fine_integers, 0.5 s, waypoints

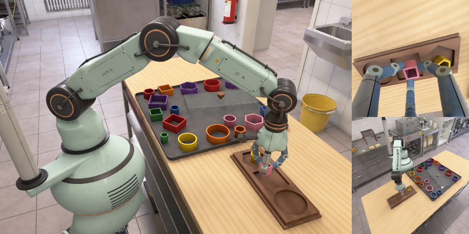R -571 -321 70, 0 1 -100, 32 -95 -1, 31, tips 0 -24 146, 20 12 146, -20 12 146. Base. Camera -838 340 705, 58 -59 -56, -72 -70 -1
-57118,-32072,7031,-30927,-5123,-87,3102,0,-2441,14590,2006,1154,14583,-1987,1154,14584,0,0,0

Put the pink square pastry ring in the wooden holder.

-59298,-33034,6587,-30991,-5094,73,1636,0,-1701,14299,1206,554,14183,-1187,554,14184,1,8,-4
